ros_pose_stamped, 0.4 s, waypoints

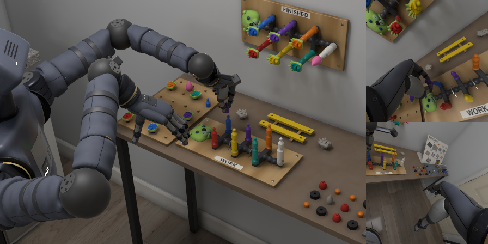R 433 -88 324, 0 0 -100, 100 0 0, 96, tips 15 -12 123, 21 106 124, 4 106 125, -13 107 122, -28 104 102. L 633 289 137, 0 0 -100, -60 -80 0, 5, tips 15 -32 124, 16 -59 125, 7 -45 63, -10 -42 57, -22 -42 51. Base. Camera 485 -1261 1205, 1 81 -58, 100 -5 -7
right_pose: {position: {x: 0.4327, y: -0.0879, z: 0.3240}, orientation: {x: 0.707, y: 0.707, z: 0.000, w: 0.000}}
right_gripper: {position: 0.0960}
right_thumb: {thumb_x: 0.0149, thumb_y: -0.0120, thumb_z: 0.1231}
right_index: {index_x: 0.0211, index_y: 0.1056, index_z: 0.1242}
right_middle: {middle_x: 0.0039, middle_y: 0.1063, middle_z: 0.1253}
right_ring: {ring_x: -0.0126, ring_y: 0.1067, ring_z: 0.1216}
right_little: {little_x: -0.0281, little_y: 0.1044, little_z: 0.1022}
left_pose: {position: {x: 0.6326, y: 0.2890, z: 0.1370}, orientation: {x: 0.948, y: -0.319, z: 0.000, w: 0.000}}
left_gripper: {position: 0.0045}
left_thumb: {thumb_x: 0.0154, thumb_y: -0.0324, thumb_z: 0.1237}
left_index: {index_x: 0.0161, index_y: -0.0589, index_z: 0.1249}
left_middle: {middle_x: 0.0068, middle_y: -0.0450, middle_z: 0.0628}
left_ring: {ring_x: -0.0097, ring_y: -0.0416, ring_z: 0.0567}
left_little: {little_x: -0.0221, little_y: -0.0422, little_z: 0.0514}
base: {forward: 0.0000, left: 0.0000, turn_left: 0.000}

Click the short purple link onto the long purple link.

right_pose: {position: {x: 0.4325, y: -0.0883, z: 0.3243}, orientation: {x: 0.707, y: 0.707, z: 0.000, w: 0.000}}
left_pose: {position: {x: 0.6897, y: 0.2528, z: 0.1273}, orientation: {x: 0.946, y: -0.323, z: 0.003, w: -0.005}}
left_gripper: {position: 0.0000}
left_thumb: {thumb_x: 0.0162, thumb_y: -0.0445, thumb_z: 0.1200}
left_index: {index_x: 0.0179, index_y: -0.0471, index_z: 0.1208}
left_middle: {middle_x: 0.0068, middle_y: -0.0452, middle_z: 0.0624}
left_ring: {ring_x: -0.0107, ring_y: -0.0426, ring_z: 0.0557}
left_little: {little_x: -0.0218, little_y: -0.0424, little_z: 0.0511}
